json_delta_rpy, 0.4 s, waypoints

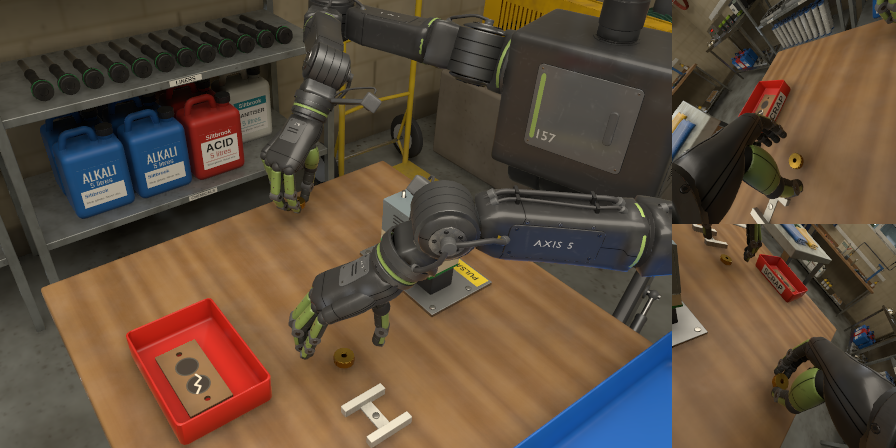R 416 -322 838, 1 1 -100, 100 8 1, 17, tips 15 29 124, 24 59 126, 7 62 126, -10 41 58, -21 40 53. L 604 -60 849, -1 1 -100, -59 80 1, 69, tips 15 -5 124, 21 -89 126, 4 -89 126, -13 -89 122, -28 -91 109. Base. Camera 1013 278 1416, -61 -52 -60, -65 76 0

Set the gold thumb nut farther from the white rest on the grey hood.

{"right": {"position": {"x": -7.2, "y": 54.6, "z": 71.4}, "rotation": {"roll": 0.0, "pitch": 0.1, "yaw": -7.2}, "grip": 0.03, "thumb": {"thumb_x": 1.8, "thumb_y": 18.0, "thumb_z": -5.4}, "index": {"index_x": -1.8, "index_y": -8.5, "index_z": -2.8}, "middle": {"middle_x": -0.8, "middle_y": -8.6, "middle_z": -3.8}, "ring": {"ring_x": -1.0, "ring_y": 1.6, "ring_z": -2.0}, "little": {"little_x": 0.1, "little_y": 1.0, "little_z": -0.7}}, "left": {"position": {"x": 0.7, "y": -0.1, "z": -12.4}, "rotation": {"roll": 0.0, "pitch": -0.4, "yaw": 0.0}, "grip": 0.73, "thumb": {"thumb_x": 0.2, "thumb_y": 0.5, "thumb_z": 0.0}, "index": {"index_x": -0.1, "index_y": -0.6, "index_z": -0.1}, "middle": {"middle_x": 0.1, "middle_y": -0.7, "middle_z": 0.0}, "ring": {"ring_x": 0.0, "ring_y": -0.2, "ring_z": 0.0}, "little": {"little_x": 0.0, "little_y": 0.6, "little_z": 0.2}}, "base": {"forward": -0.2, "left": -0.2, "turn_left": 0.0}}
